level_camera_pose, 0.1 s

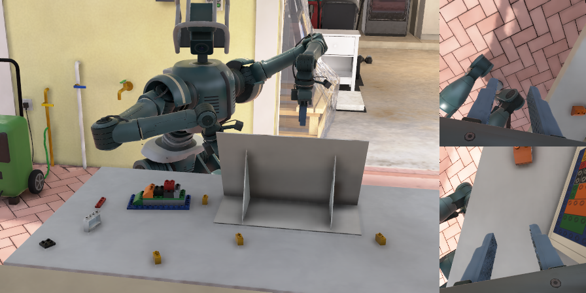R 28 647 1668, 33 90 29, 34 18 -93, 45. L 301 565 1910, 0 100 0, -6 0 -100, 40. Base. Camera 737, 0 33 94, 100 -1 0
R507662667533590529534518407045 L575641728500600500494500400040 B500500500

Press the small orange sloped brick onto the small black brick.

R520664669523595522529515405045 L575641728499600500494500400040
